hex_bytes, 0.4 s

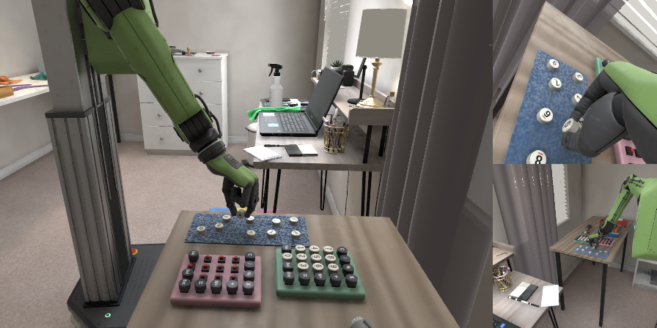R -10 390 686, 1 100 -10, 94 -4 -34, 7, tips 15 31 124, 15 62 125, 6 45 65, -10 42 57. Base. Camera 434, 0 37 93, 100 -1 0

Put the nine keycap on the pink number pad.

80589985F8C2C6569FFFF800800800800800800800800800800800800800800800
